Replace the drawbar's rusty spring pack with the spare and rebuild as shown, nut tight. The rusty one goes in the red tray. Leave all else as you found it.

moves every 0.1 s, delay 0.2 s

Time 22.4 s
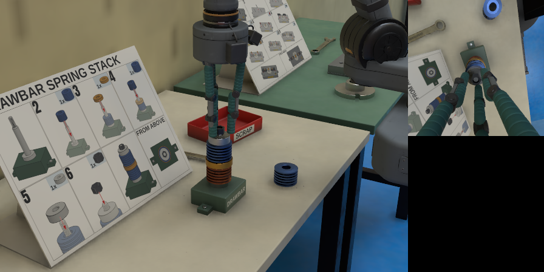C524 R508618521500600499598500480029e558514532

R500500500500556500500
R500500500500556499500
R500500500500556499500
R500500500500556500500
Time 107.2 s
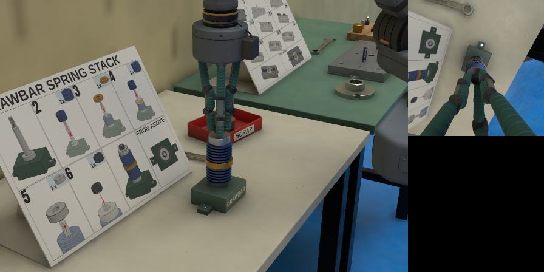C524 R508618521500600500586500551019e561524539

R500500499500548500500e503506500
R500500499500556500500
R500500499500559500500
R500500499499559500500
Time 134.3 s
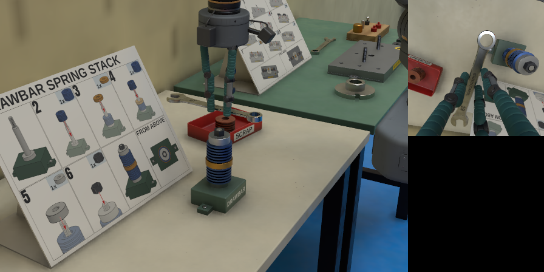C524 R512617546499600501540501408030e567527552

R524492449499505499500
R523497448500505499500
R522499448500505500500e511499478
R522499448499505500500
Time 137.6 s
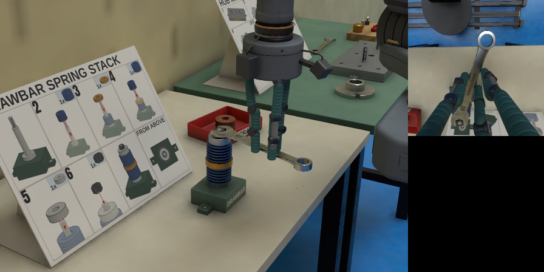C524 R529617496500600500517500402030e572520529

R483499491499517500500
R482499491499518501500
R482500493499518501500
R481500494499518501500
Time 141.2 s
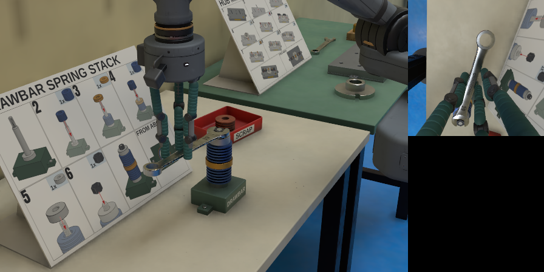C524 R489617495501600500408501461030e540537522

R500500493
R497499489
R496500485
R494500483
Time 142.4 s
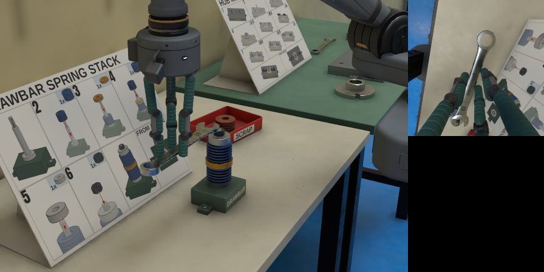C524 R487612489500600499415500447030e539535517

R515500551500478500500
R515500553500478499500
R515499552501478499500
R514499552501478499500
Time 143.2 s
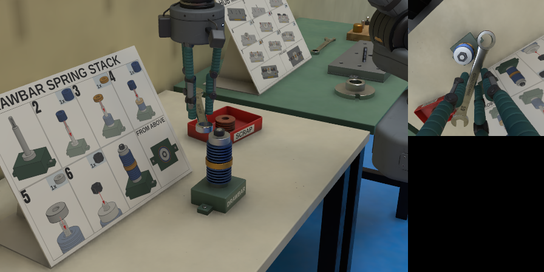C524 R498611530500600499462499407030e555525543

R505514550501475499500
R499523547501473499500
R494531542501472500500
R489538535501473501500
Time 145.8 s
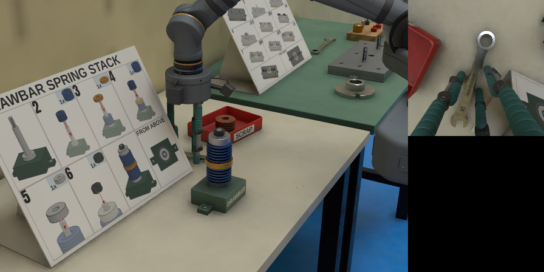C524 R493655568500600500555500417045e542549562

R501471501
R504459502500500500540
R509451505500500500540
R515449509500500500540
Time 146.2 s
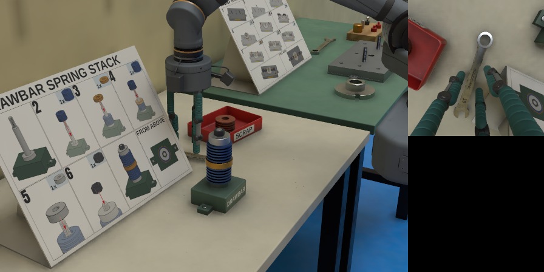C524 R493646568500600500555500417045e544545562

R522451512500500499540
R525453514500500499540
R525456514500500499533
R523462513
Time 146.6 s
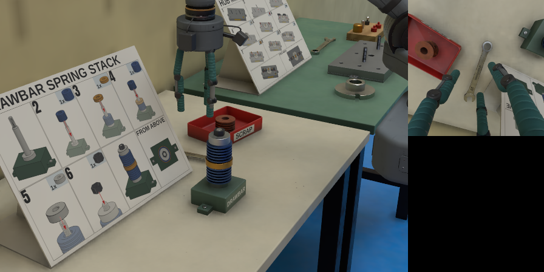C524 R500624572499600500555500417071e554532562

R517473510
R511483506
R505493503
hold
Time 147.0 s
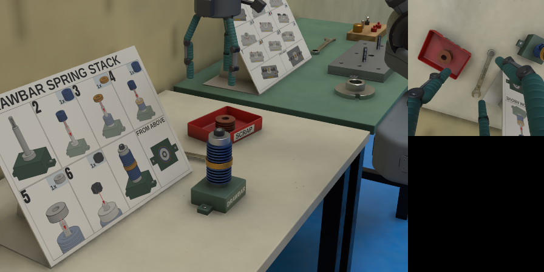C524 R509610577499600500555500417099e565523564

hold
hold
hold
hold
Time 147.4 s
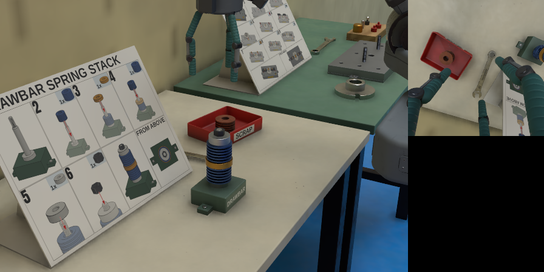C524 R509609577500600500555500417099e566522564

hold
hold
hold
hold
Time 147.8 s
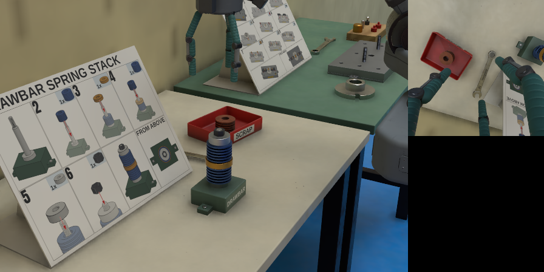C524 R509609577500600500555500417099e566522564

hold
hold
hold
hold
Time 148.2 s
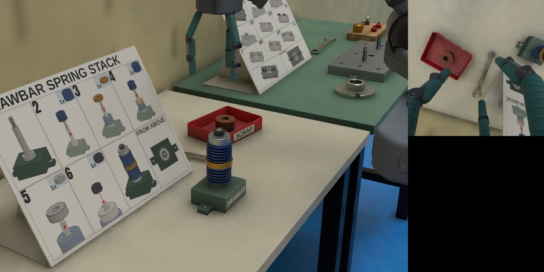C524 R510609577500600500555500417099e566522564

done
